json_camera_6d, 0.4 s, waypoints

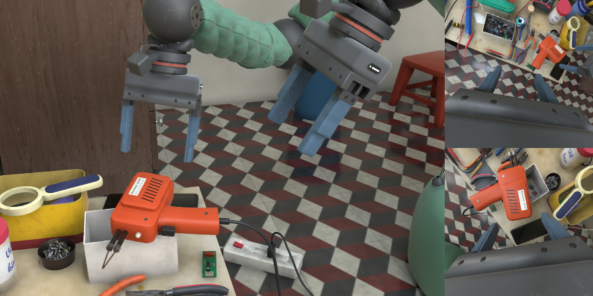R -102 2 805, -13 97 20, -98 -16 10, 90. L 84 -24 611, -50 82 29, -36 -50 79, 69. Camera 528, 0 -89 -45
{"right": {"position": [-0.102, 0.002, 0.805], "rotation": [-0.129, 0.187, -0.974, -0.982, -0.158, 0.100], "gripper": 0.090}, "left": {"position": [0.084, -0.024, 0.611], "rotation": [-0.792, -0.287, -0.539, -0.356, -0.501, 0.789], "gripper": 0.069}}

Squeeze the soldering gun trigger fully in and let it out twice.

{"right": {"position": [-0.111, 0.068, 0.818], "rotation": [-0.138, 0.187, -0.973, -0.981, -0.160, 0.108], "gripper": 0.090}, "left": {"position": [0.084, -0.024, 0.611], "rotation": [-0.792, -0.287, -0.539, -0.356, -0.500, 0.789], "gripper": 0.069}}
